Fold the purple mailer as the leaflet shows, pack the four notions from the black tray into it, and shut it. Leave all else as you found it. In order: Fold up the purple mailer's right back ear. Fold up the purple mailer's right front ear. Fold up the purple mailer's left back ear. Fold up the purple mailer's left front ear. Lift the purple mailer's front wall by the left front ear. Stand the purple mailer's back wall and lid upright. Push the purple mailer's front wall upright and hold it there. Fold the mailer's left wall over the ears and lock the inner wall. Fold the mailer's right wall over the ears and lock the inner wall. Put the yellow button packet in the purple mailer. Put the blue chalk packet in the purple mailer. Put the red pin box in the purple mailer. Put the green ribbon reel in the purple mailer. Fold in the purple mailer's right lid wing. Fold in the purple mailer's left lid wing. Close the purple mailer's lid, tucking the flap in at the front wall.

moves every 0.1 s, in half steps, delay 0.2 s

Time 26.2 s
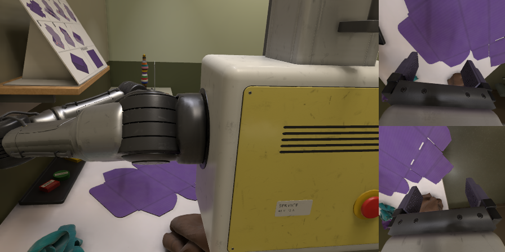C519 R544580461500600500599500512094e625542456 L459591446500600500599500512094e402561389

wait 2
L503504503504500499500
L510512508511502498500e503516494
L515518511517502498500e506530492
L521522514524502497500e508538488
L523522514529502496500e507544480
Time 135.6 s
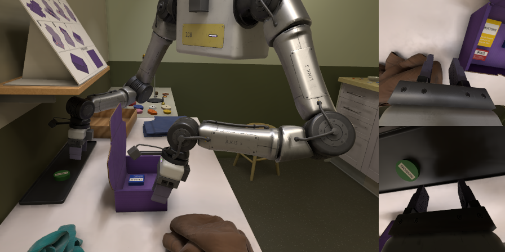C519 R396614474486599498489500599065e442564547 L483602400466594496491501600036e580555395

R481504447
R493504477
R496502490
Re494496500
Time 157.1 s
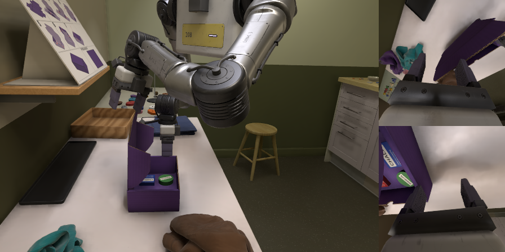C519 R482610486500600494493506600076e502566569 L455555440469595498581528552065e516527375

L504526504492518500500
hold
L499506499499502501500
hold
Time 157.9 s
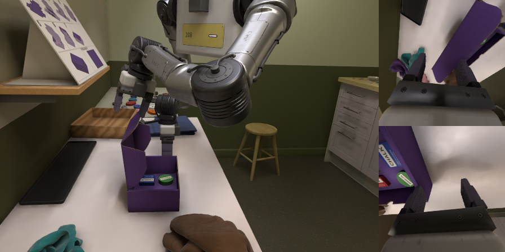C519 R482610486500600494493506600076e502566569 L457559442471596498590528534066e516526375

L515554511494534478500
L511556509497524473500
L507552505500514467500
L501546501502508466500
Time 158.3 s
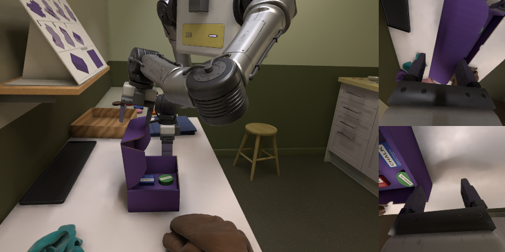C519 R482610486500600494493506600076e502566569 L460569444486599498598514512066e513527377

L497536500503502470500
L499522499501500483500
L500508500500500494500
hold
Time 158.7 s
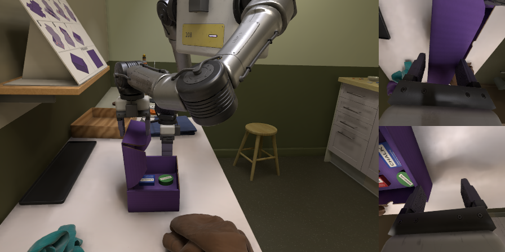C519 R482609486500600494493506600076e502566569 L461577444507600500599493508066e509528381

hold
L514508501
L531516501
L544524503
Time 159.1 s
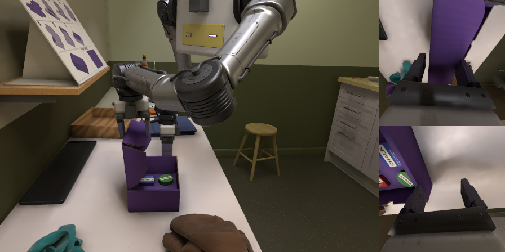C519 R482609486500600494493506600076e502566569 L461577444508600500599493508066e509529381

L547528504
L548536505500500503500
L548544505500498506500
L547554504498498510500
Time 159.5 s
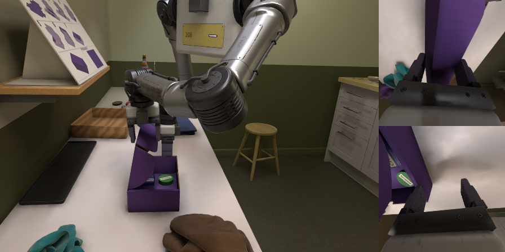C519 R482609486500600494493506600076e502566569 L471583445507600500599493508066e516532379

L542558502498500513500
L534558502499500514500
L527550500499500511500
L516532499
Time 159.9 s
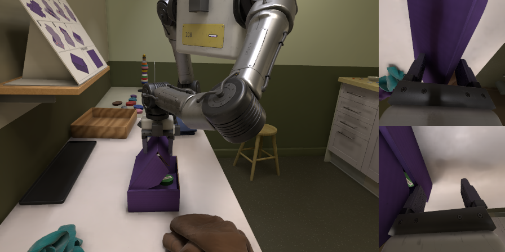C519 R482609486500600494493506600076e502566569 L479593446498600499600502508066e525538379

L506516497499500501500
hold
hold
L501516499500498503500
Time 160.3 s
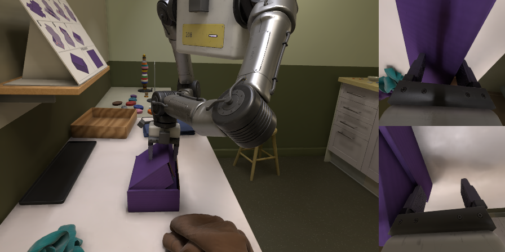C519 R482610486500600494493506600076e502566569 L481597446494600499599506508066e528539379

L506528497500498506500
L510536499500498508500
L507532499498498510500
L503522497
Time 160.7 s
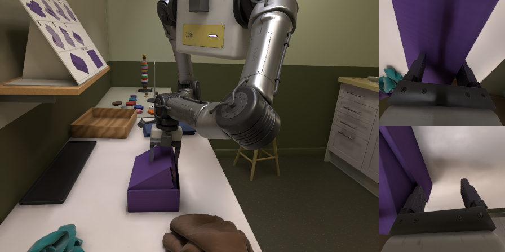C519 R482610486500600494493506600076e502566569 L483601446489599499599511508066e532541379

hold
hold
L497504497
hold
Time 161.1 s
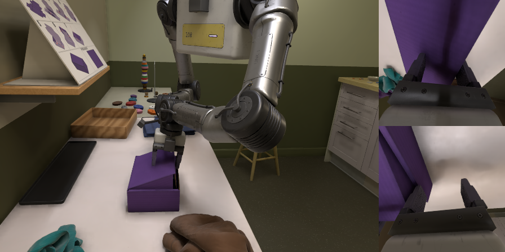C519 R482610486500600494493506600076e502566569 L484603447486599498599514509066e533542379

L503510497501500489500
L509516498503500476500
L513522499502498466500
L511522498503498462500e465498513
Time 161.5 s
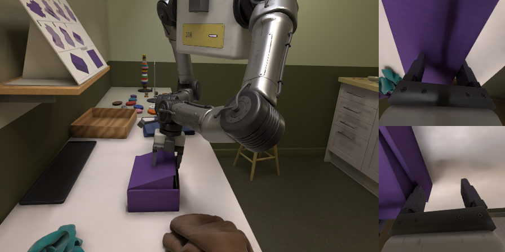C519 R482610486500600494493506600076e502566569 L484604447493600499599507509066e532542380

L509520498503500470500
L506520497501500483500
L504518499500500492500
hold
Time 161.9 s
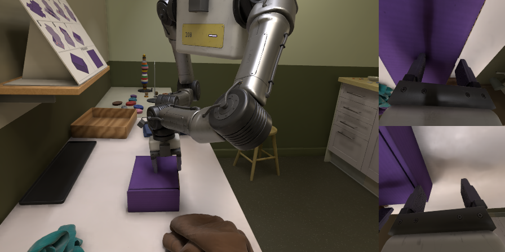C519 R482609486500600494493506600076e502566568 L486608447512599501599488509066e527542382

hold
R501496501 L504496496
R500478506 L505478493
R498468515 L505456482
R493468534 L502440466
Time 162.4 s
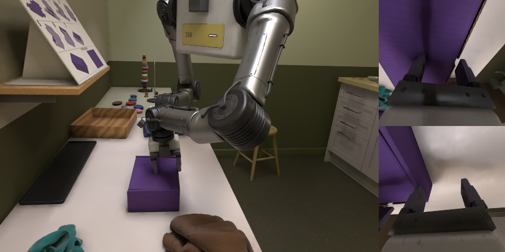C519 R482608487500600495493505600076e502567568 L486607446513599501599487509066e527541381

R484476566 L504440445
R480482588 L506446427
R483488583 L508452420
R489494559 L508454420
